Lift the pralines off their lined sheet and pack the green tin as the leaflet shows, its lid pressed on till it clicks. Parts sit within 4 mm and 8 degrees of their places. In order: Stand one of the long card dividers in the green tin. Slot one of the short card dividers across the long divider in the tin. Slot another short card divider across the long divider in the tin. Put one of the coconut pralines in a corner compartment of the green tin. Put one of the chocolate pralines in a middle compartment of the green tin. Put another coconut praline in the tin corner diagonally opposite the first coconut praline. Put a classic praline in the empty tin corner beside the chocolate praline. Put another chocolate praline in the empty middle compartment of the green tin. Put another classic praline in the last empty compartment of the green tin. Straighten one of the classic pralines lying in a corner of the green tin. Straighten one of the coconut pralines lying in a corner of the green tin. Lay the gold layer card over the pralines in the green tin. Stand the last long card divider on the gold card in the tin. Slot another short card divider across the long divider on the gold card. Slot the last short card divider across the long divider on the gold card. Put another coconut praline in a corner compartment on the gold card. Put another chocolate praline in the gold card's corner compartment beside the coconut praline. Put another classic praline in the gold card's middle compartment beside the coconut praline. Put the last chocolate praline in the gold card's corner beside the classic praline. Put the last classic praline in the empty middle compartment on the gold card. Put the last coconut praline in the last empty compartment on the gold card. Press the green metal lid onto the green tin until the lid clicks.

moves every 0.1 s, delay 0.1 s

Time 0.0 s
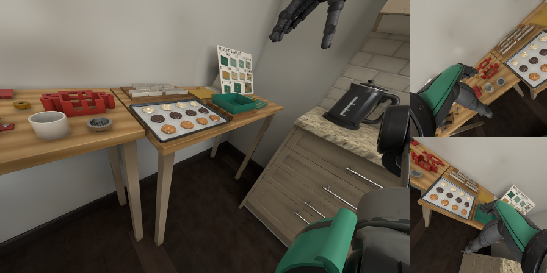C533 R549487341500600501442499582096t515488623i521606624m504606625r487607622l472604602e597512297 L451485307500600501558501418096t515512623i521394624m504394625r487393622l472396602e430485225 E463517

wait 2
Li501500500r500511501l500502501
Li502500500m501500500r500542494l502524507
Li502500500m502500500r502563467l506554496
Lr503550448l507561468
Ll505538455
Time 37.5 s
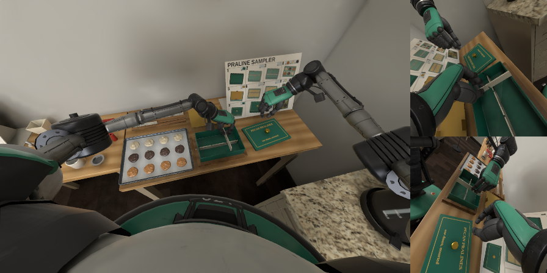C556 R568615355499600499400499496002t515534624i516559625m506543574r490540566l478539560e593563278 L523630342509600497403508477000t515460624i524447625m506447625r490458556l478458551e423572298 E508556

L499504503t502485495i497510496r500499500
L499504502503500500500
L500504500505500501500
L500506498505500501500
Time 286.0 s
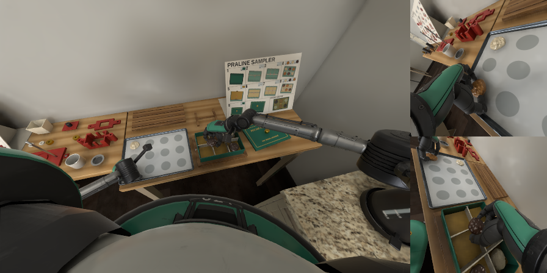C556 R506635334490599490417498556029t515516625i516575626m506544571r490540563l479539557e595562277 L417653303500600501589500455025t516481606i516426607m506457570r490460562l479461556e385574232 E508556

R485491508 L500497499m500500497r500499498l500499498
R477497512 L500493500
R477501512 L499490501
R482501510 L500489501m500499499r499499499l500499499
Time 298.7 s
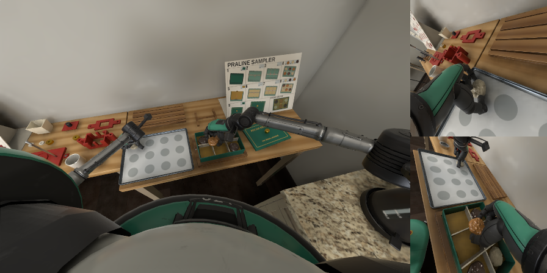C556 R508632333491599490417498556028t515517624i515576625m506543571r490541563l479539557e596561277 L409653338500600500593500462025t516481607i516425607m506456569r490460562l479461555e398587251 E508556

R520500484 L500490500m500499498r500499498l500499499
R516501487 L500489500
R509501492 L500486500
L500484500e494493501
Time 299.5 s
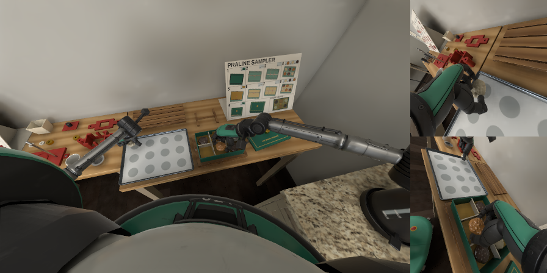C556 R516633326491599490417498556028t515517624i515576625m506543571r490541563l479539557e604560270 L409645338500600500593500462025t516481606i516425608m506455567r490459560l479460554e395584251 E508556

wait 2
R501505500
R502510501499501500500
R501511501
R501509500500500501500
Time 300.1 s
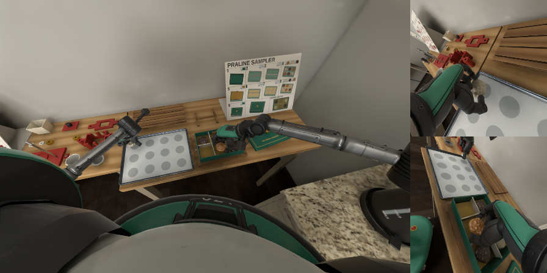C556 R516635327491599489417499556028t515517624i515576625m506543571r490541563l479539557e604561270 L409645338500600500593500462025t516481606i516425608m506455567r490459560l479460554e395585251 E508556

R500505500
hold
hold
hold
Rt500501500i500498500 L508495500500504500500
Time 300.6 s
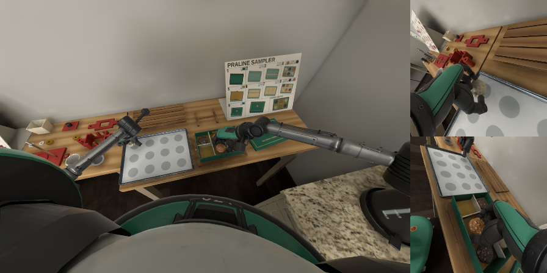C556 R516638327490599489417498556028t515517624i515576625m506543571r490541563l479539557e603562270 L409645338500600500593500462025t516481606i516425608m506455567r490459560l479460554e395585251 E508556

Rt499500500i500499500 L518490499500509500500
Rt500499500i500501500 L527485498500513500500
R501498500t500498500i500502500 L533482498500515500500
R501489501i500502500 L537482499500517500500
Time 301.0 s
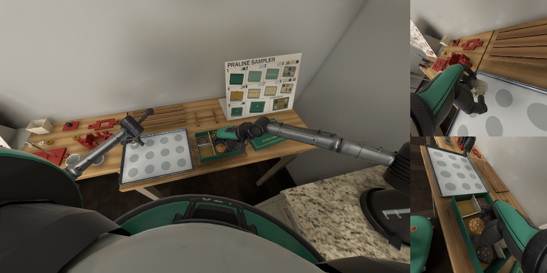C556 R516638327490599489417498556029t515516624i515576625m506543571r490541563l479539557e603562270 L416641338500600500588500452025t516481606i516425608m506455567r490459560l479460554e395584251 E508556

R503479503500500499500 L539483499500518500500
R513474507502500498500i500502500m500500501r500500501l500500501 L539486498500518499500
R525474512503500497500m500500502r500500502l500500502e514482495 L540489498500518499500e502500508
R536479517504500497500m500500503e515482492 L541492498500518500500
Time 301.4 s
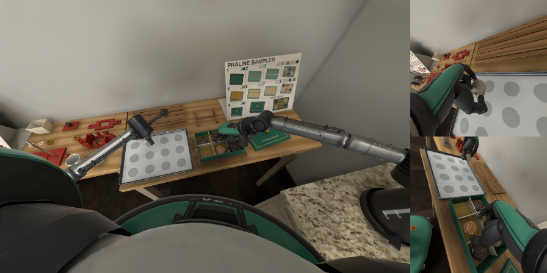C556 R519630328492599491417498556031t515515624i515578625m506543571r490541563l479539557e606558269 L433634337500600500572500431025t516481606i516425608m506455567r490459560l479460554e395584253 E508556

R544484521504500496500r500500502l500500502 L542494498500518500500
R546487522504500496500 L543497498500518499500
R544487521504500496500m500500501 L543499498500518499500
R535490517503500497500 L542500498500518499500
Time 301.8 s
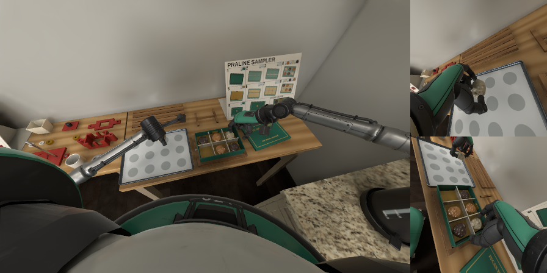C556 R537622337497600497417499556032t515514624i515579625m506543574r490541565l479539559e612552265 L451631336500600500550500414025t516481606i516425608m506455567r490459560l479460554e399586257 E508556

R524493512502500498500 L542500498500518499500
R513497506r500499500 L543500498500518500500
L543500498500518500500e515505514
L543500498500518499500
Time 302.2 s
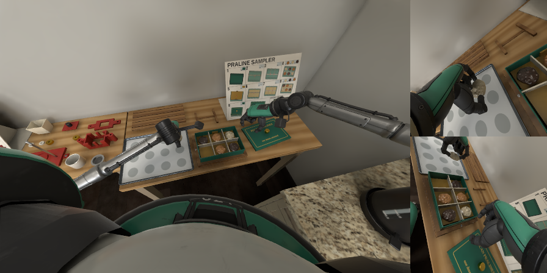C556 R548619342500600500417500556032t515514624i515579625m506543574r490541566l479539559e614550263 L470632335500600500525500403025t516481606i516425608m506455567r490459560l479460554e405590261 E508556

L542500498500518499500
L543500498500518499500
L542500498500518499500t499498500i501504499m500500499r500499499l500500499
L542500498500518499500
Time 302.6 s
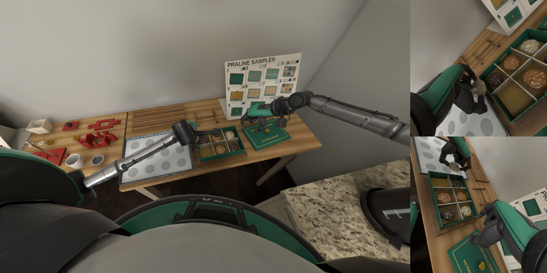C556 R548619342500600500417500556032t515514624i515579625m506543574r490540566l479539559e614550263 L489632334500600500498500400025t516481606i516425608m506455567r490459560l479460554e413592267 E508556

L540501498500517500500
L530508498500513500500
L519515499500508499500
L509517499500504499500e502500501
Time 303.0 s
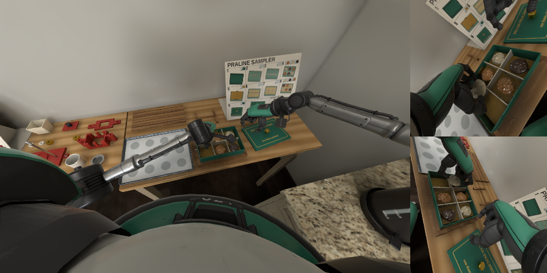C556 R548619342500600500417500556032t515514624i515579625m506543574r490540566l479539559e614550263 L506634334499600500472500404026t516481607i517426608m506455566r490458559l478460553e422594272 E508556

L502514499
L499507500
hold
hold
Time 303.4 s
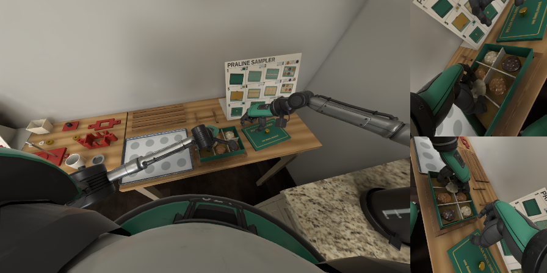C556 R548619343500600500417500556032t515514624i515579625m506543574r490540566l479539559e614550263 L508639334500600500470500405025t516481607i517426607m506455566r490458559l478460553e423594272 E508556

Rt500497500i500503500 Li500503499
Rt500496500i500504500 Lt500499500i500501500
Lt500501500i500499500
Lt500502500
Li500498500
Lt500503501i500497500
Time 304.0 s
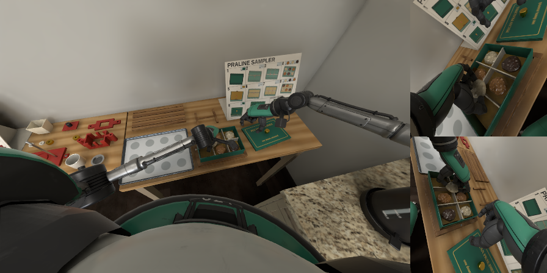C556 R548619342500600500417500556037t515511624i515583625m506543574r490540566l479539559e614550263 L508639334500600500470500405027t516483607i517425607m506455566r490458559l478460553e422594272 E508556

Lt499505504i499494504m500500501r500500501l500500501
L500500500m500501504r500500503l500500503
Lm500500505r500500504
Li499500501m500500505l500500503
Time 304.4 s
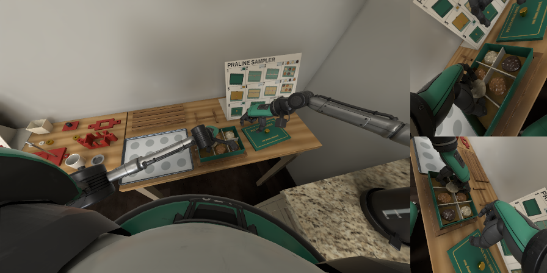C556 R548619342500600500417500556037t515511624i515583625m506543574r490540566l479539559e614550263 L507639334500600500470500405035t515488611i516418611m506456570r490459561l478460556e422594272 E508556

Lm500500504r500500502
Lr500500502l500500502
L500498500m500500502
L497488500m500500501r500500502
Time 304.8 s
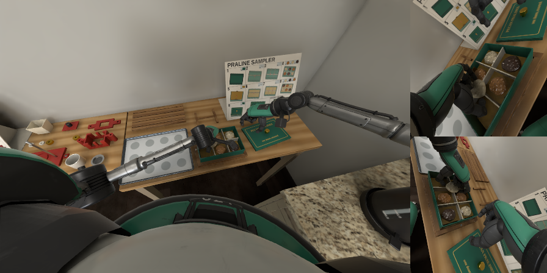C556 R548619342500600500417500556037t515511624i515583625m506543574r490540566l479539559e614550263 L507639333500600500470500405035t515488611i515419612m506456573r490459564l478460558e422594272 E508556

R498500500 L493479500500501500500r500501501l501501501
R488501498499499501500 L485477499500507500500r500501501
R476504495498499502500 L476480498500513500500r500501501
R463506492497500502500e489504514 L469484498500517500500
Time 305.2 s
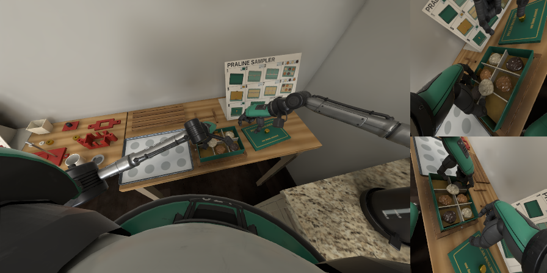C556 R545620342499600499417500556037t515511624i515583625m506543574r490540566l479539559e613551263 L503631333500600500464500407035t515488611i515419612m506456574r490459565l479461559e418592273 E508556

R453508490496500503500e485506517 L464487497499519500500l500500501
R450508490496500504500e482509518 L463488497499519500500
R453508490496500504500e481510517 L463488497500518499500
R463507492496500504500e484508514 L464488497500518499500
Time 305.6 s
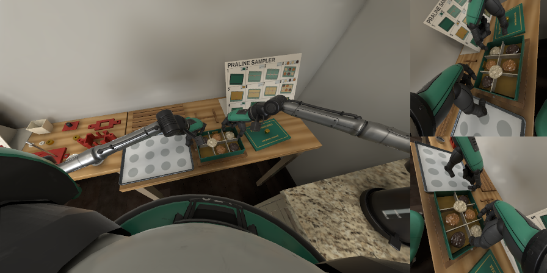C556 R525623338494600493417499556037t515511624i515583625m506543574r490540566l479539559e607554270 L488625332500600500440500420035t515488611i515419612m506456574r490460566l479461560e400581272 E508556

R474504494 L464488497499519500500
R487502497499500501500 L464487497499519500500
L464487497499518500500
L464488498499517500500
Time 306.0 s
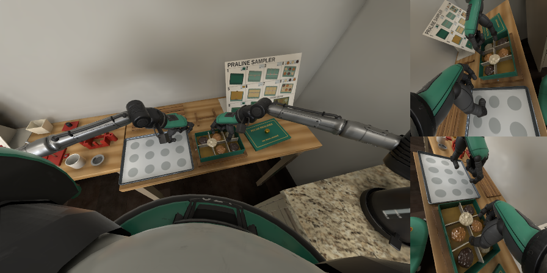C556 R516625336492599490417499556037t515511624i515583625m506543574r490540566l479539559e602556275 L472620330500600500420500440035t515488611i515419612m506456574r490460566l479461560e385565268 E508556

L466489499499516499500
L474491499500513499500
L482494499500509500500
L490497500499505500500
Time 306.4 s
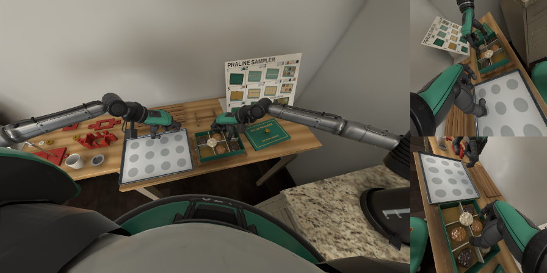C556 R516625336491599490417499556037t515511624i515583625m506543574r490540566l479539559e602556275 L460615330500600501409501459035t515488611i515419612m506456574r490460566l479461560e378551264 E508556

hold
hold
hold
hold
R490505498
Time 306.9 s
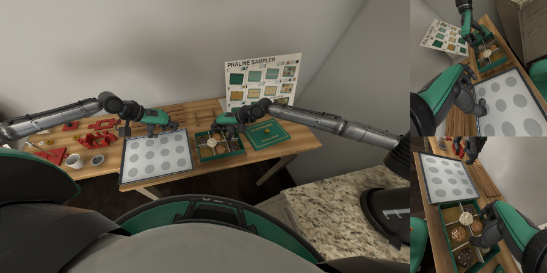C556 R516625336491599490417499556037t515511624i515583625m506543574r490540566l479539559e602556275 L458615330500600500408500461035t515488611i515419612m506456574r490460566l479461560e377550264 E508556

R481511496500500501500
R479515496
R482516497
R488518497
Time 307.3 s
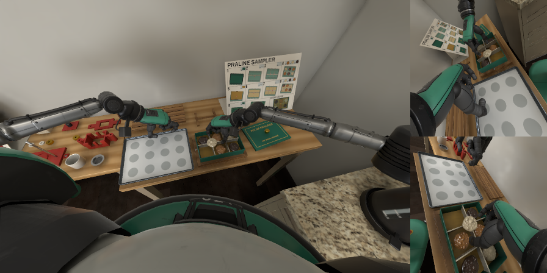C556 R509629335491599489417498556037t515511624i515583625m506543574r490540566l479539559e598559277 L458615330500600500408500461035t515488611i515419612m506456574r490460566l479461560e377550264 E508556

R494516497
R499509498
R500503499
hold
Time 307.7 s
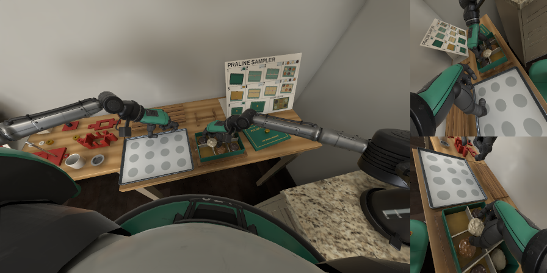C556 R506636333491599489417498556037t515511624i515583625m506543574r490540566l479539559e595562277 L458615330500600500408500461035t515488611i515419612m506456574r490460566l479461560e377550264 E508556

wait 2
Rt500506500i500494500
Ri500489500
Rt500506500i500495500
Rt500504500i500495500
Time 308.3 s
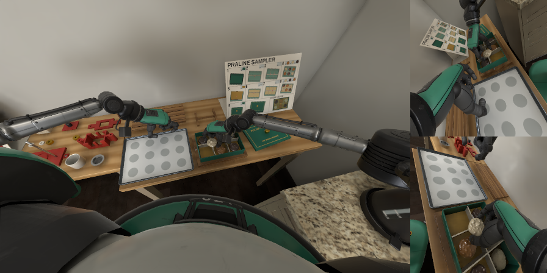C556 R506636333491599490417498556031t515515624i515577625m506543574r490540566l479539559e595562277 L458615330500600500408500461035t515488611i515419612m506456574r490460566l479461560e377550264 E508556

Rt501502500
Rt501501500m500500498r500501498l500500499
R500496499t501502500i501496500m500500497l500500498
R498489497t500503500r500501498
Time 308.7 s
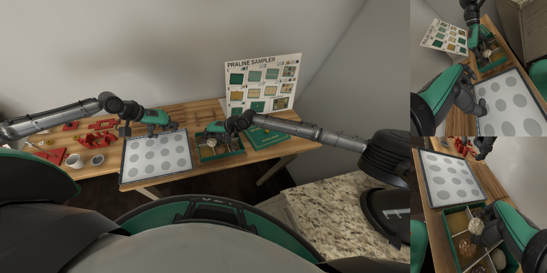C556 R506636334490599490417498556029t515515624i515575626m506543574r490540565l479539559e595562277 L458615330500600500408500461035t515488611i515419612m506456574r490460566l479461560e377550264 E508556

R494488490m500500498l501500498
R488494480
R485500476
R487501478499500500500e499502500
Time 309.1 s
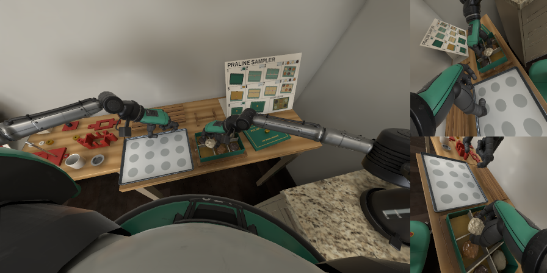C556 R503632329491599490417498556029t515515624i515575626m506543571r490541563l479539557e596561277 L458615330500600500408500461035t515488611i515419612m506456574r490460566l479461560e377550264 E508556

R491500486
R496500494
hold
hold
